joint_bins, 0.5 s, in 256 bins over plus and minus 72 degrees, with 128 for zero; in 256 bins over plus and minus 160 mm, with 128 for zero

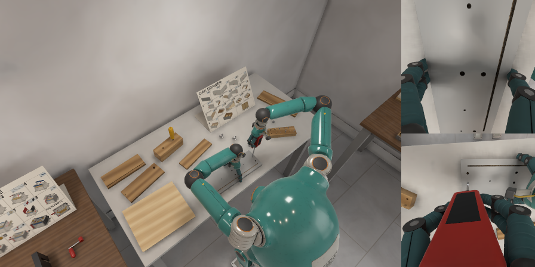R joints 115 81 -84 123 105 -83 -24, 410 -221 189, -1 0 -100, 0 100 0, 35, tips 0 -27 145, 12 24 146, -12 26 146. L joints 100 26 -82 95 -98 81 -92, 408 -60 19, -1 0 -100, -100 5 1, 120, tips 0 71 147, 12 -66 147, -12 -66 147. Torso joints 428. Base. Camera -72 534 1403, 48 -36 -80, -62 -79 -2

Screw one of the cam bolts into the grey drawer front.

127 128 128 128 127 129 128 41 128 128 128 128 128 128 128 128 128 128 128 128 128 128 128 128 212 128 128 128 128 128 128 128 128 128 128 128 128 128
